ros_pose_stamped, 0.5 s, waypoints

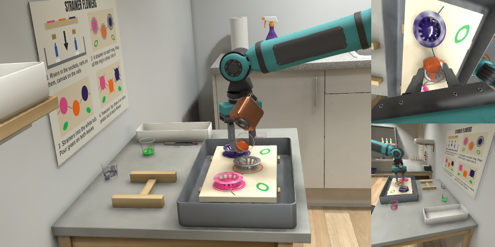R 516 -146 118, -1 0 -100, -94 -34 1, 47. Camera 543 1062 550, 10 -95 -29, -99 -8 -8
pose: {position: {x: 0.5160, y: -0.1461, z: 0.1179}, orientation: {x: 0.819, y: -0.574, z: -0.003, w: 0.001}}
gripper: {position: 0.0466}

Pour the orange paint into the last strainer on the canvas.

pose: {position: {x: 0.5126, y: -0.1359, z: 0.1177}, orientation: {x: 0.786, y: -0.548, z: 0.232, w: 0.166}}
gripper: {position: 0.0444}
